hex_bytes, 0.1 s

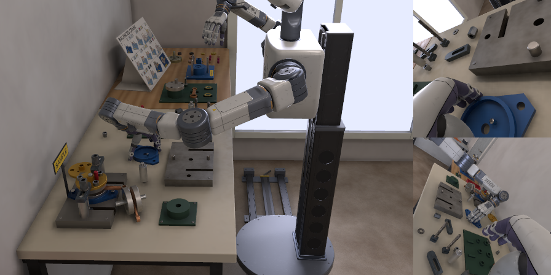R 40 561 1876, -11 95 -28, -36 -30 -88, 96, tips 15 -12 123, 21 106 124, 4 106 125, -13 107 122, -28 104 102. L -233 827 1391, 0 100 0, -80 0 -61, 96, tips 15 16 121, 21 -103 125, 4 -103 125, -13 -106 121, -28 -99 105. Camera 842, -1 48 88, 100 1 0

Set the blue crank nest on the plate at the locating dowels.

8008008008008008000008008008008008008008008008008008008008008008008008008008008008000247FF7E880A8008227FD8008167FE80081B7FC800800800
